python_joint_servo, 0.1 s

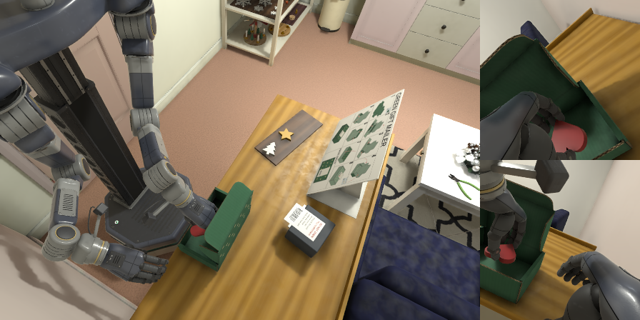R joints 14 -3 25 109 50 -74 -35, 438 -283 112, 28 35 -89, 95 1 31, 67, tips 15 6 124, 21 88 126, 4 88 125, -12 89 122, -28 90 108. L joints -59 40 21 67 -38 -76 39, 506 -135 99, 0 1 -100, -100 -2 0, 45, tips 16 -17 124, 21 -77 125, 4 -78 125, -13 -72 122, -27 -73 110. Torso joints 611. Base. Camera 721 -342 933, -23 49 -84, 88 48 3
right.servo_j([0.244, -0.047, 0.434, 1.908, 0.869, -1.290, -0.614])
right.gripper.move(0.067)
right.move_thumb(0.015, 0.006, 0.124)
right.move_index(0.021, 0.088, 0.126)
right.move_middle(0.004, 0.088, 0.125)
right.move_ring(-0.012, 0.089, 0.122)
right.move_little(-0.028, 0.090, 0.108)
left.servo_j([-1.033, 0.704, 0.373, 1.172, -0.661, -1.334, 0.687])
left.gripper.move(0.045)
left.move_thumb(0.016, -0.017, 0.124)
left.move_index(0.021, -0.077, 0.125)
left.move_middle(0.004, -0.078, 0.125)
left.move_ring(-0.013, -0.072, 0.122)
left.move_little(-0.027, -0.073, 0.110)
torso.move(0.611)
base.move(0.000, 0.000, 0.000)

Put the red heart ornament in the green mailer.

right.servo_j([0.244, -0.049, 0.433, 1.910, 0.869, -1.290, -0.613])
right.move_thumb(0.015, 0.005, 0.124)
right.move_index(0.021, 0.088, 0.125)
left.servo_j([-0.989, 0.769, 0.358, 0.971, -0.686, -1.214, 0.760])
left.gripper.move(0.030)
left.move_thumb(0.017, -0.034, 0.121)
left.move_index(0.020, -0.067, 0.123)
left.move_middle(0.005, -0.071, 0.123)
